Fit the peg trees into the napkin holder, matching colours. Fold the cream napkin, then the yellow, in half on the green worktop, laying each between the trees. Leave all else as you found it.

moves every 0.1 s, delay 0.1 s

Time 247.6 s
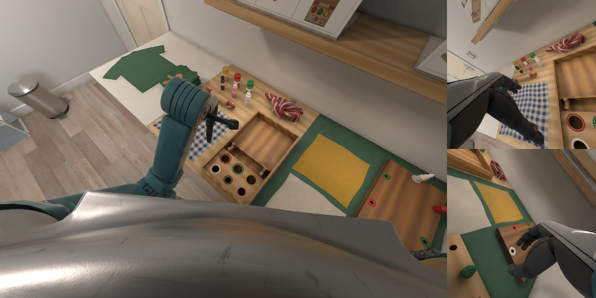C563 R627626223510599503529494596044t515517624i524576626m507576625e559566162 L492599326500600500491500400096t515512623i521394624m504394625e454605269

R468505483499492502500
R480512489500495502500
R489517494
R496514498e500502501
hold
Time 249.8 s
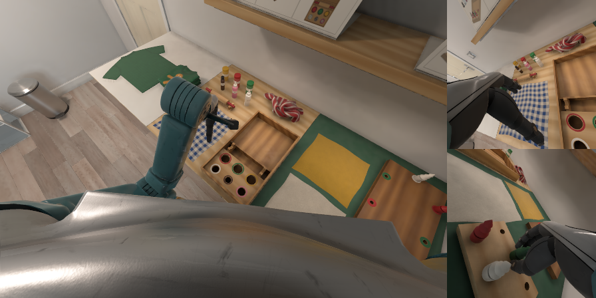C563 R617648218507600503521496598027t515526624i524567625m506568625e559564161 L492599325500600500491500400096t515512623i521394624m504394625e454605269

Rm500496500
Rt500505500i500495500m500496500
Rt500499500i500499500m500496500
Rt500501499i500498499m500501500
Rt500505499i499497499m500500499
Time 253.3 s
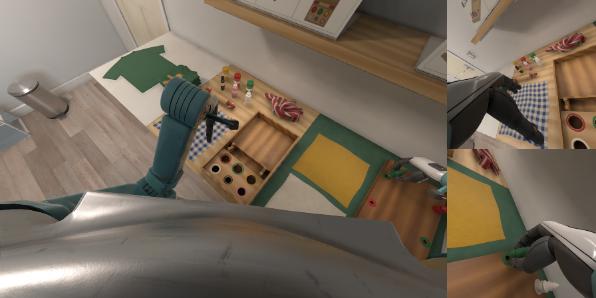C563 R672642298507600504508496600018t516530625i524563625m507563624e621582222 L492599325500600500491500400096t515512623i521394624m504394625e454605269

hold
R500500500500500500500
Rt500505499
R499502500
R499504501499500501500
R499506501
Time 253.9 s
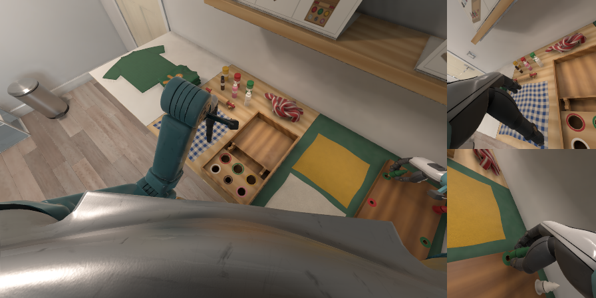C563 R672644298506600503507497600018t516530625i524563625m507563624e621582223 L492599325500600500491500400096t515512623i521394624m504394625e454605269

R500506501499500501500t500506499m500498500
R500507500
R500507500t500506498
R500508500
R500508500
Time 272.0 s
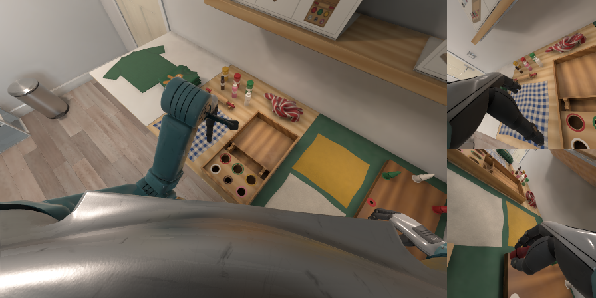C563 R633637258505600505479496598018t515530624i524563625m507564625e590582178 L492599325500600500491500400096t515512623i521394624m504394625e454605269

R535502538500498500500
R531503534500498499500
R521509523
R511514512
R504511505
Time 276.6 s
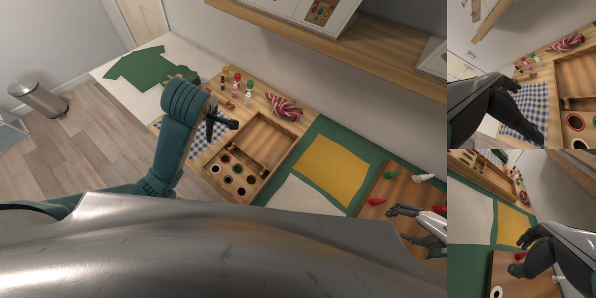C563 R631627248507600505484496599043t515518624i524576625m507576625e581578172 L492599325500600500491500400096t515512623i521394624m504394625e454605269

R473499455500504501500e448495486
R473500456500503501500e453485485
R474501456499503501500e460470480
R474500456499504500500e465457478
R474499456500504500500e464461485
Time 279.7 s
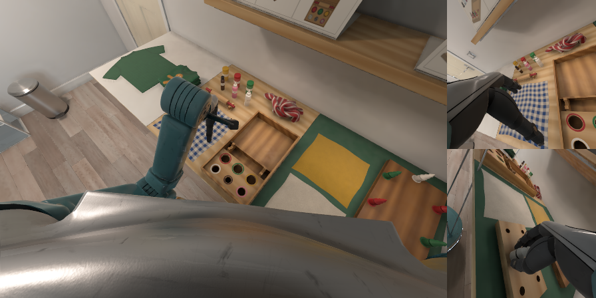C563 R607648206507600505496496600020t515529625i524563626m506563625e552563161 L492599325500600500491500400096t515512623i521394624m504394625e454605269

Rt501505499i500497499m500499499
R500499500t501506498
R500495500t501506499i499496499
R500488500t501505499m500499500e494500501
R501479501e488500502
R504473504e491498501
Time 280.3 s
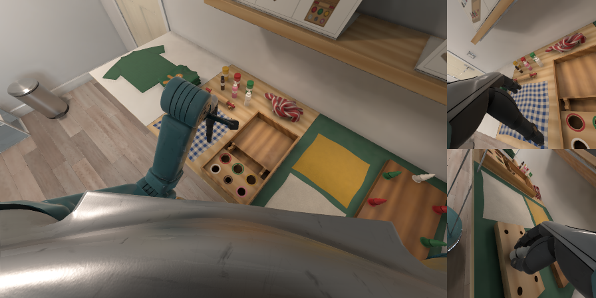C563 R607643206507600505496496600018t515530624i524563626m506564625e549563162 L492599325500600500491500400096t515512623i521394624m504394625e454605269

R516477514
R528486524500499500500
R535495531
R537500534500499500500e537526510
R537502534e536533517
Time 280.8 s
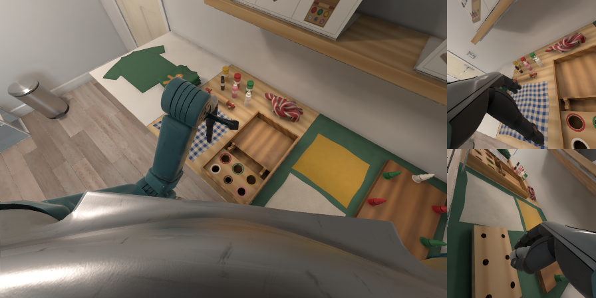C563 R619637217506600504495496600018t515530624i524563626m506563625e563568163 L492599326500600500491500400096t515512623i521394624m504394625e454605269

R538502534500499499500e540525517
R538501534e542518517
R537502533500499500500e541518521
R534503530500499500500
R529504526
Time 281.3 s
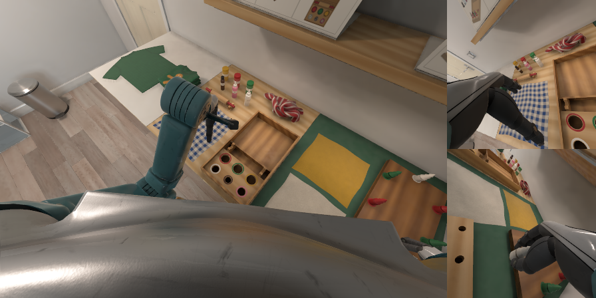C563 R639637235506600505493496600018t515530624i524563626m506563625e584579173 L492599325500600500491500400096t515512623i521394624m504394625e454605269

R519509517500499499500
R510513509
R503511503
hold
R500502499
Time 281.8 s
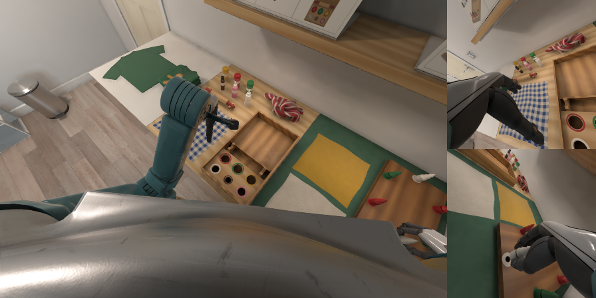C563 R646642242507600505492496600018t515530624i524563626m506563625e590581178 L492599325500600500491500400096t515512623i521394624m504394625e454605269

hold
R500500500
hold
hold
R500502500
R500505501
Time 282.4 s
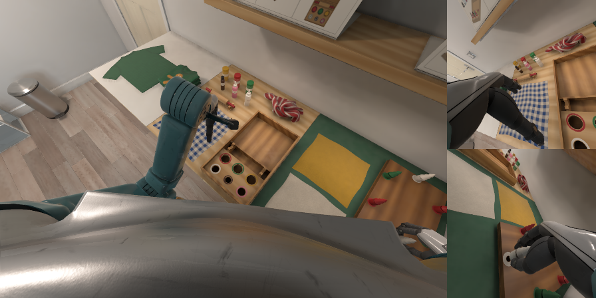C563 R647643242507600505492496600018t515530624i524563626m506563625e590581178 L492599325500600500491500400096t515512623i521394624m504394625e454605269

R500506502
R501506501
R501507500
R500508500
R500508500
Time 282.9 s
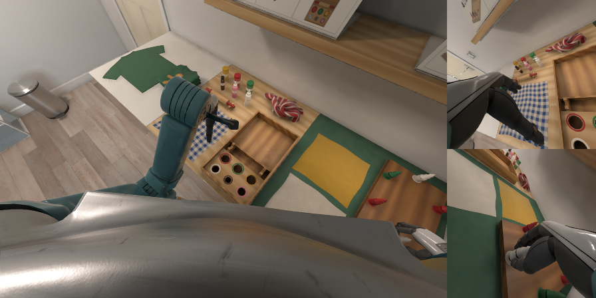C563 R647646242507600505492496600018t515530624i524563626m506563625e590583180 L492599325500600500491500400096t515512623i521394624m504394625e454605269

R500507500
R500504500
hold
hold
Rt500502500i500498500 L498500506t500495501i500505501m500506500e493498506
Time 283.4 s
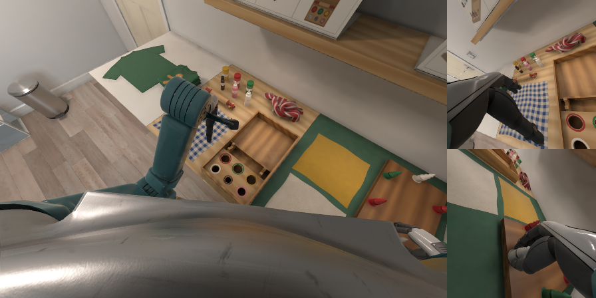C563 R647648242507600505492496600018t515530624i524563626m506563625e590584181 L492599325500600500491500400096t515512623i521394624m504394625e454605269

Rt501500500i500499500m500499500 L495501513t500489501i500511501m500511500e487496513
Rt500499500i500501500m500501500 L494501516t500489501i500513501m500512500e489496513
Rt500498500i500502500m500502500 L494501515t500491500i500508500m500506500
Rt500498500i500503500m500503500 L495500515t500488501i500506501m500503500
Rt500497500i500503500m500504500 L495501515500501500500t500499500i500501500m500502500e491496510
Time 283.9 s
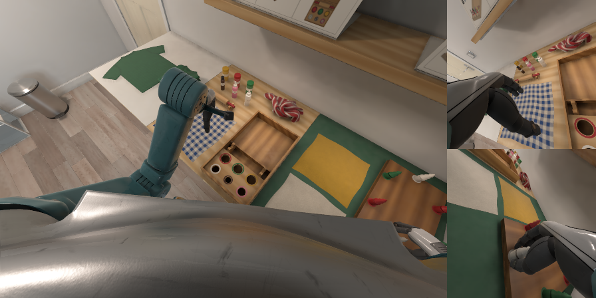C562 R647648242507600505492496600024t515527625i524566626m506566625e590584181 L489599334500600500491500400072t515495625i521410626m504406625e450603275

Rt500492500i500509500m500509500 L494501515t500495500i500502500m500502500e484494514
Rt500490500i500510499m500510500 L494501516t501482499i500511500m500507500e482493515
L495500516t500501500i500498500m500501500e483492515
R500497500 L495501515i500497499m500501500e483492514
R500481500 L494501515e482492513
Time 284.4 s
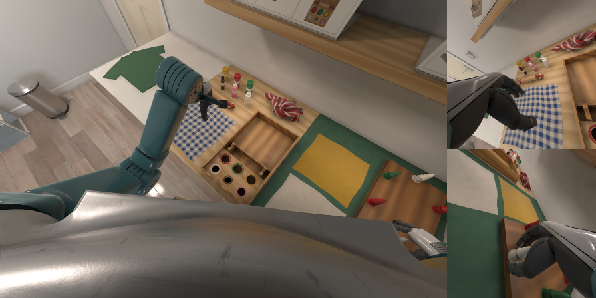C563 R647647242507600505492496600044t515517625i524576625m506576625e590584180 L486600342500600500490500400068t515494625i521411626m504410625e441599283

R499462500 L494501515t500504499e483491513
R498454502 L495500515e483490513
R496456506 L495501515e483489512
R485470520500500501500 L494501515e484489511
R473484534 L494501515e489492508
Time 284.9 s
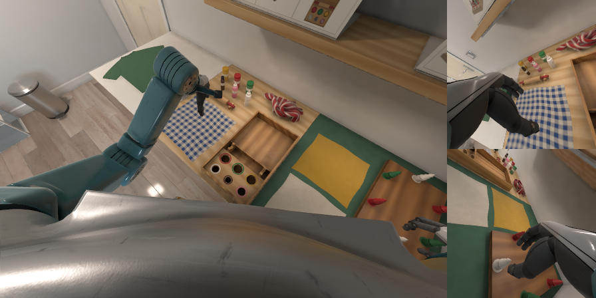C562 R644628246507600504492496600044t515517625i524576625m506576625e592576175 L483601350500600500490500400071t515496624i521410625m504410625e432594290

R467492541 L495501515500501500500
R466494543500500501500 L495500515
R466495543 L495500515
R466495543 L494501516
R466495544500500501500 L494501515
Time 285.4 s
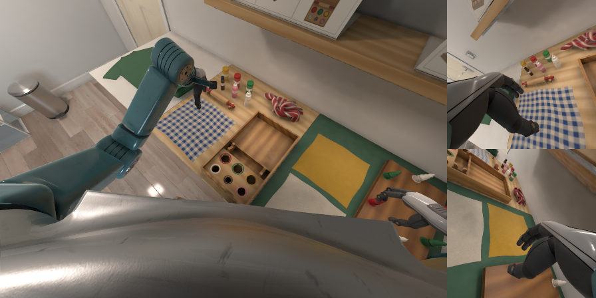C563 R626625269506600504492497600044t515517625i524576625m506576625e595581180 L480601358500600500489500401071t515496624i521410625m504410625e431591293

R466495543e511519526 L495501515
R466495543500500501500e511521531 L495500515
R465494543e511520535 L494500515
R465494543500500501500 L494501515
R466495543 L495501515500501499500
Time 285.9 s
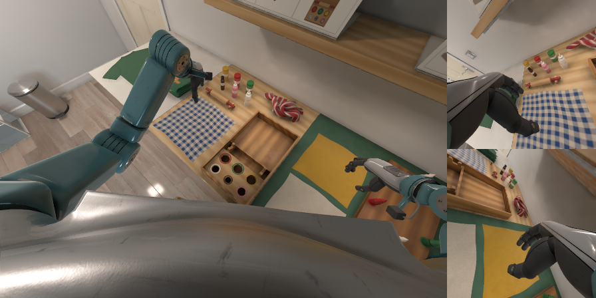C562 R605621294505600503492498600044t515517625i524576625m506576625e601591198 L477601367500600500489499401071t515496624i521410625m504410625e431588295

R466495543500500501500 L495501516
R466495543500500501500 L494501516501500500500
R466495543500500501500 L494501515
R465494543500500501500 L495500515
R465495543500500502500e486513555 L495501515
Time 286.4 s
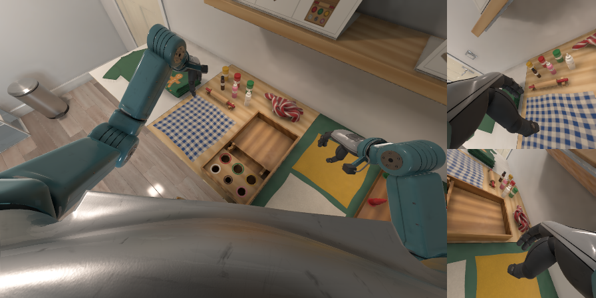C563 R588619315504600502493498600044t515517625i524576625m506576625e602599225 L474602374500600500489500401071t515496624i521410625m504410625e431585298

R465495543e481511554 L495501515500501500500
R465495543500500501500e479506552 L494501515
R466494543e477502550 L494500515
R466494543500500501500 L495500515
R466495543 L495501515
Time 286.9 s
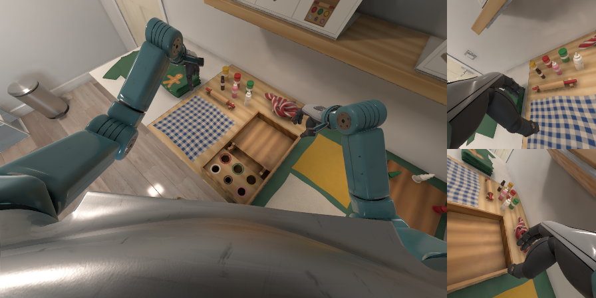C563 R568616340502600500493500600044t515517625i524576625m506576625e591602253 L471602383500600500488500401071t515496624i521410625m504410625e432581302

R466495543500500501500 L495501515
R465495543 L495501515
R465494543e478484540 L494500515
R465494542500500501500e489476540 L494501515
R466495542e495470541 L494501515
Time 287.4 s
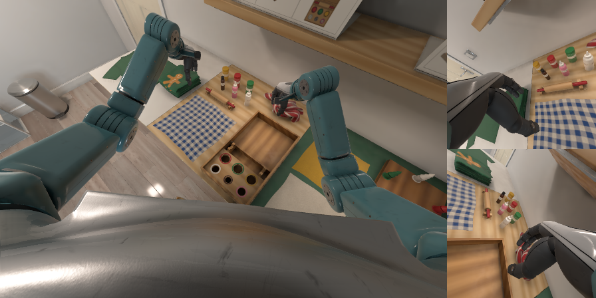C563 R549613363501600499493501600044t515517625i524576625m506576625e579594276 L468603391500600500488500401071t515496624i521410625m504410625e433576305

R469496540e494468537 L495501514500501500500
R481497525e495479522 L497500509
hold
R500501500
hold
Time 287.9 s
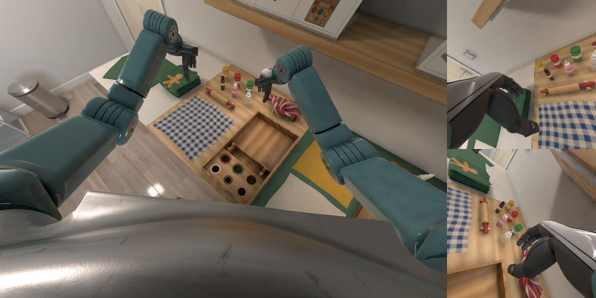C562 R542612372501600500493500600044t515517625i524576625m506576625e576585287 L467603394500600500487500401071t515496624i521410625m504410625e434574307

hold
hold
hold
B498500498
B491499492
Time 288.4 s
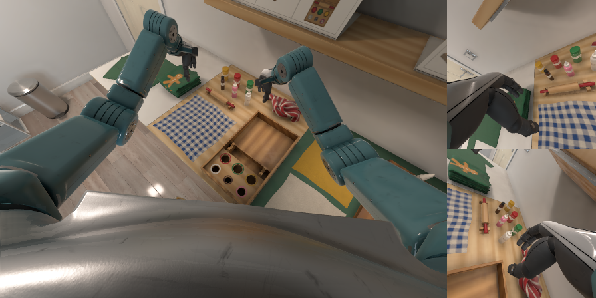C563 R542612372500600500493500600044t515517625i524576625m506576625e577585286 L467603394500600500487500401071t515496624i521410625m504410625e434574307

B482499484
B472499476
B463498468
B455498461
B448498455
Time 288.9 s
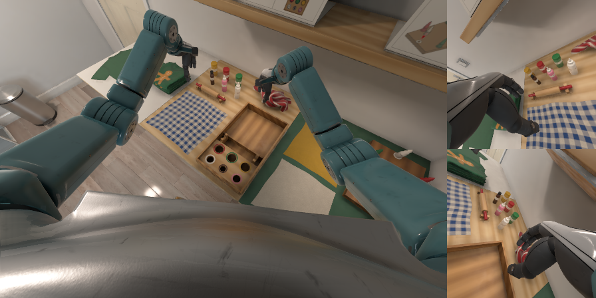C563 R542612372500600500493500600044t515517625i524576625m506576625e577585286 L467603394500600499487499401071t515496624i521410625m504410625e434574306

B443498450
B439498446
B436498444
B434498443
B433499442
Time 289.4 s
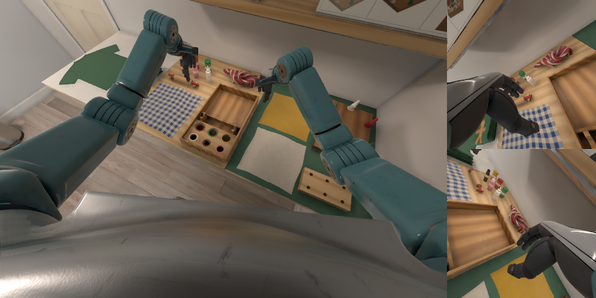C563 R542612372500600500493500600044t515517625i524576625m506576625e575585292 L467603394500600500487500401071t515496624i521410625m504410625e432574309

B435499443
B438498445
B441498448
B446498453
B453498459
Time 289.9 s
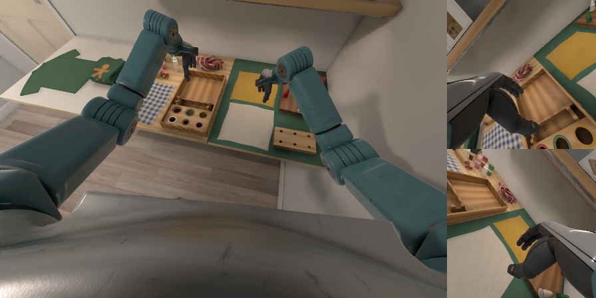C562 R542612372500600500493500600044t515517625i524576625m506576625e576585291 L467602394500600500487500401071t515496624i521410625m504410625e433574309

B461499465
B469499472
B478499480
B487499489
hold
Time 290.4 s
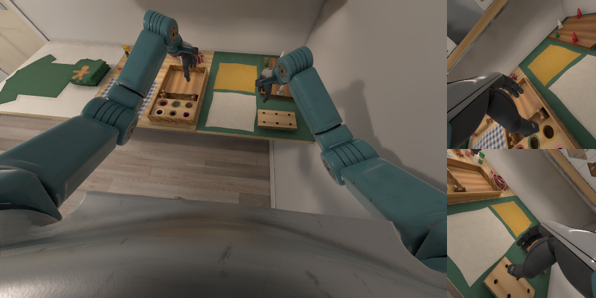C562 R542612372500600500493500600044t515517625i524576625m506576625e577585287 L467602394500600500487500401071t515496624i521410625m504410625e434574308

hold
hold
hold
hold
hold
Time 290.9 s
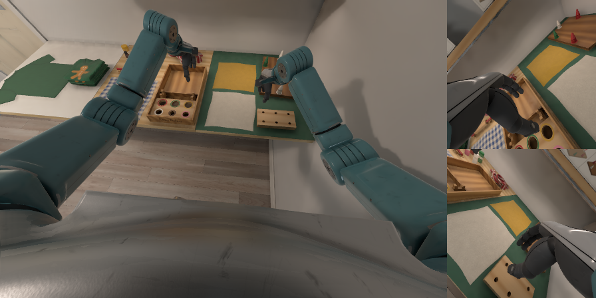C562 R542612372500600500493500600044t515517625i524576625m506576625e577585287 L467603394500600500487500401071t515496624i521410625m504410625e434574307

hold
R500501500 L500501500
R500506500e498508500 L500506500e502507500
R500514500e496518500 L500514500e503517501
R500522500e495526500 L500522500e503526501
R501526501e496528500 L500527501e503528501
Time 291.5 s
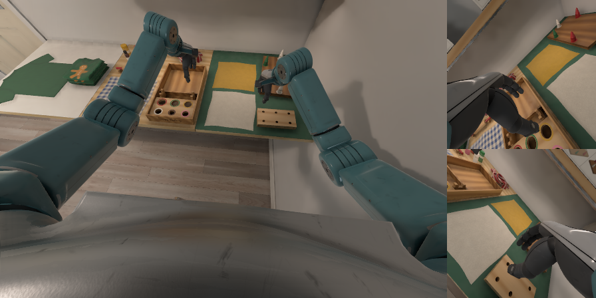C562 R542613371500600500493500600044t515517625i524576625m506576625e575588285 L467604393500600500487500401071t515496624i521410625m504410625e435577306

R500526500e497527500 L500526500e502527501
R500522500500500500500e498525501 L500522500e501525502
R500520500e498524502 L500519500500500500500e501524503
R500519500e498524502 L500519500e501524503
R500519500e498524502 L500519500e500524503
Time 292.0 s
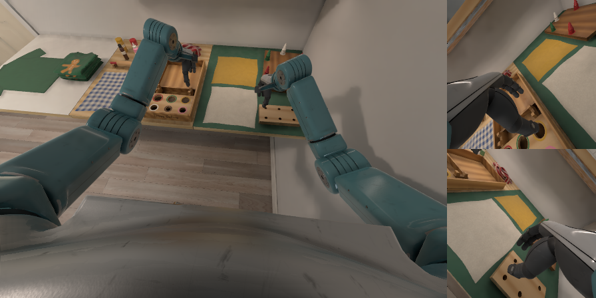C563 R542615367500600500493500600044t515517625i524576625m506576625e574591281 L466606390500600499487499401071t515496624i521410625m504410625e435580303

R500518500e499524503 L500518500e500524503
R500519500e499525503 L500519500e501525503
R500519500e498525502 L500519500e501526503
R500516500e497525503 L500516500e501525503
R500508500e497521504 L500509500e501521504
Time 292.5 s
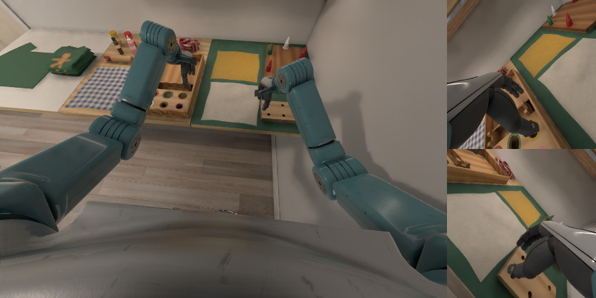C563 R541614362500600500493500600044t515517625i524576625m506576625e572592278 L466604385500600500487500401071t515496624i521410625m504410625e435582299

Re497511503 L500501499e501510503
hold
hold
R500501500
hold
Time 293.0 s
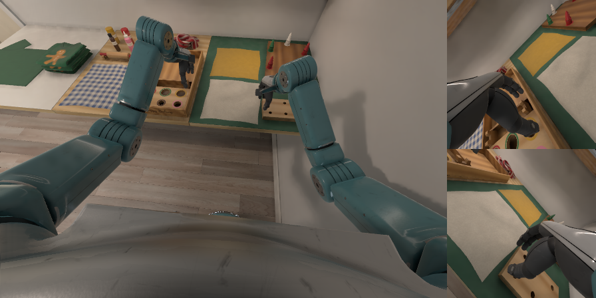C563 R541611361500600500493500600044t515517625i524576625m506576625e571592277 L466602383500600500487500401071t515496624i521410625m504410625e435582299

Ri500501501
Rt500495501i500507502m500503501
Rt500485501i499515502m500512502
Rt500477499i498524499m499522501
Rt501477498i497521497m498525499
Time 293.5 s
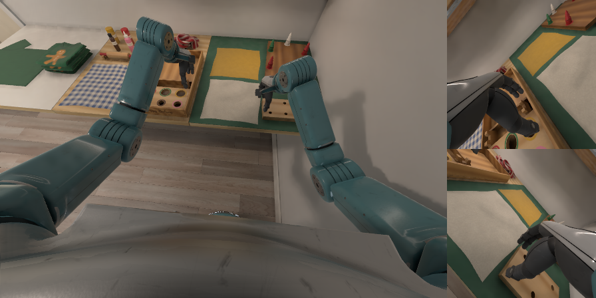C563 R541611361500600500493500600073t515503626i523593627m506589627e571592277 L466602383500600499487499401071t515496624i521410625m504410625e435582299

hold
hold
hold
Rt500499500i500501500
hold
hold
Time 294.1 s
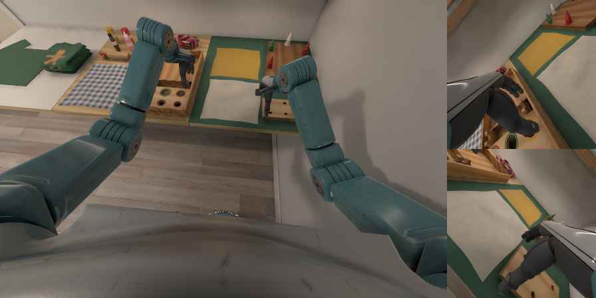C563 R541612361500600500493500600096t515488623i521605624m504606625e571592277 L466602383500600499487499401071t515496624i521410625m504410625e435582299

R498504512501502500500t500504501i500496501m500496500e503492508 L521509504501502500500e504495504
R496508525501504500500t500510501i500491501m500490500e504483517 L540518508501503500500e509489508
R496510531500506500500t500513501i500489500m500488500e500480521 L546522510501504500500e518490509
R496510531500506501500t500512501i500491499m500488500e491482519 L541524508501504500500e524494505
R495509529501505501500i500498499m500495500 L527526505
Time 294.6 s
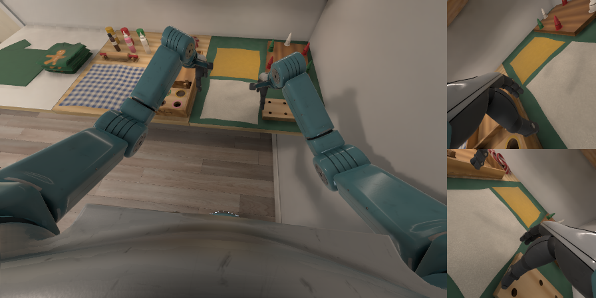C563 R539615373500600500501500600078t515500626i521592625m504593625e570585285 L483611387500600500482500402071t515496624i521410625m504410625e442578302

R496508526501505500500i500497500m500496500 L513526502
R497506516t499497499m500499500 L504519500500500499500
R498503506t500503501i500491501m500495500 L501508500
R500502501501500500500t500499499i500499500m500499500
R500501500
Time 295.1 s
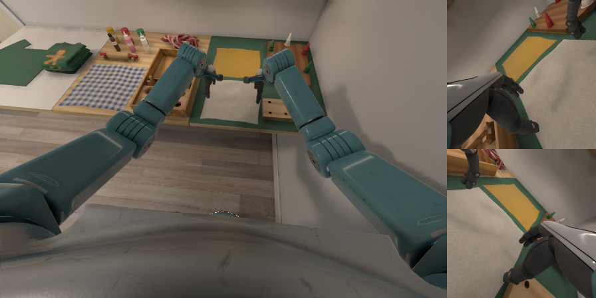C562 R538618380500600501505499600069t516504625i521587626m504588625e565580290 L486619388500600501481501402071t515496624i521410625m504410625e445579301

Rt500499499
Rt500503500i500498500m500499500
R500501500t500502500i500501500m500501500 L500501500
R500508500 L500507501
R500515499500501500500 L500514501500501500500
R500516499 L500515501
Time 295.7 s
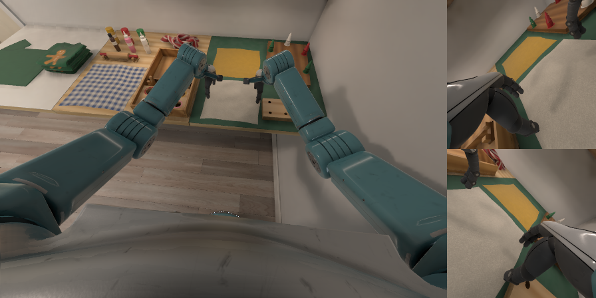C563 R538622380500600501506499600070t516505624i521589625m504589625e565581289 L486621388500600501481501402071t515496624i521410625m504410625e445580301

R500513500 L500513500500501500500
R500510500 L500511500
R500508500 L500509500
R500505500 L500505500
hold
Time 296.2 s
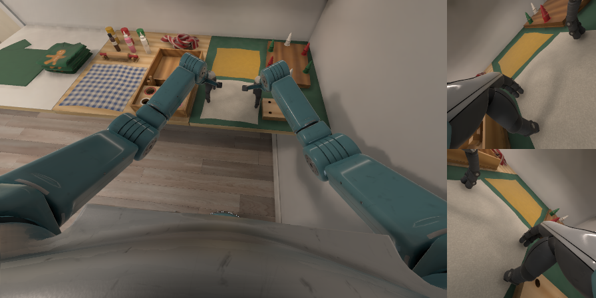C562 R538626380500600501506499600070t516505624i521590625m504589625e564582288 L486626388500600501480501402071t515496624i521410625m504410625e446580300

hold
Rt500505500i500495500m500495500 Lt500493500i500506500m500505500
hold
Ri500495500 Li500506500
Rt500505500i500495500m500495500 Lt500494500i500506500m500505500
Rt500505500i500495500m500495500 Lt500494500i500506500m500505500
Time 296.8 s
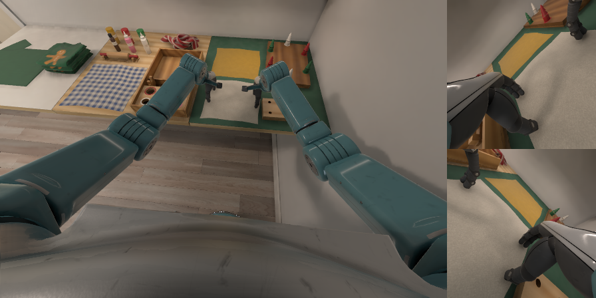C562 R538626380500600501506499600063t515507624i521583625m504586625e564582288 L486626388500600501480501402062t515492624i521418625m504413625e446580301

Rt500505500i500495500m500495500 Lt500494500i500505500m500505500
Rt500505500i500495500m500495500 Li500505500m500505500
Rt500505500i500495500m500495500 Lt500495500i500505500m500505500
Rt500506500i500495500m500495500 Lt500495500i500504500m500505500
Ri500495500m500495500 Lt500495500i500504500m500505500
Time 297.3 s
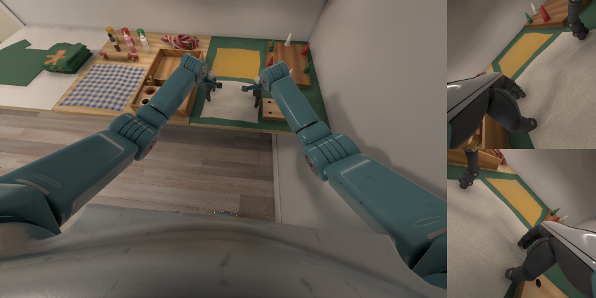C562 R538626380500600501506499600053t515510624i521575625m505580625e564582288 L486626388500600501480501402051t515488624i521426625m504417625e446580301

Rt500505500i500495500m500495500 Lt500495500i500504500m500505500
Rt500505500i500495500m500495500 Lt500495500i500504500m500505500
Rt500505500i500495500m500495500 Li500504500m500505500
Rt500506500i500495500m500495500 Lt500495500i500504500m500505500
Ri500495500m500494500 Lt500495500i500504500m500505500
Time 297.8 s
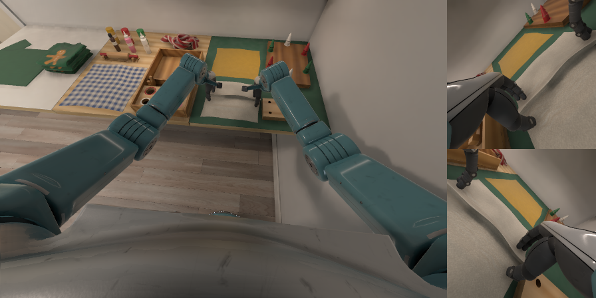C562 R538626380500600501506499600044t515513624i521568625m505575626e564582288 L486626388500600501480501402044t515485624i521432625m504420625e446580301

Rt500506500i501495500m500494500 Lt500495500i500504500m500505500
Rt500506500i501495500m500494500 Lt500495500i500504500m500505500
Rt500506500i500495500m499494500 Lt500494500i500504500m500505500
Rt500506500i500495500m499494499 Li500504500m500506500
Rt500507500i500494500m500493499 Lt500494500i500504500m500506500
